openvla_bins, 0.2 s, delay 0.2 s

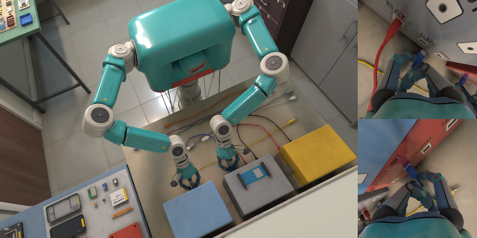R 56 279 967, 32 82 46, -25 -40 88, 0, tips 0 24 80, 13 0 123, 0 -5 97, -13 0 124. L 218 207 986, 28 84 46, 18 43 -89, 0, tips 0 -24 80, 12 0 122, 0 5 97, -13 0 122. Base. Camera 1021, -13 -44 -89

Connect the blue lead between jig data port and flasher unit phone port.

128 128 128 128 128 128 0 128 128 128 128 128 128 128 128 128 128 128 128 133 118 122 128 121 115 0 128 128 128 128 128 128 128 128 128 128 128 128 128 128 128
